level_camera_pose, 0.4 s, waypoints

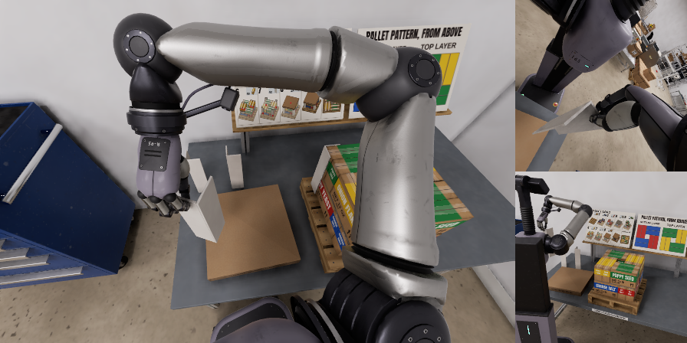R -116 286 160, -1 100 8, -9 8 -99, 0, tips 13 34 104, 17 47 105, 4 45 105, -11 42 102. Base. Head -23 53. Camera 788, 0 80 60, 100 0 0
R471571290499600508491508401000t500500500i500500500m500500500r500500500 B500500500 E500500

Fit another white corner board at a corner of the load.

R484559276498600509527509404000t500511496i500492497m500498499r500499499
